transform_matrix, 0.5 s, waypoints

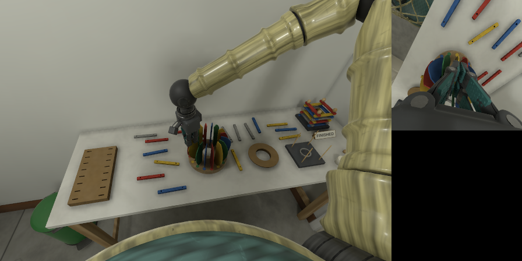R 580 -125 182, 3 -9 -100, 96 29 0, 2. Base. Camera 127 -22 730, 66 -18 -73, -26 -97 0
matrix: -0.291 0.956 0.027 0.580 0.952 0.292 -0.090 -0.125 -0.094 0.000 -0.996 0.182; gripper: 0.002
base: 0.000 0.000 0.000

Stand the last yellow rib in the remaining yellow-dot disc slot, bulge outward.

matrix: -0.291 0.956 0.026 0.580 0.952 0.292 -0.090 -0.125 -0.094 -0.001 -0.996 0.172; gripper: 0.000
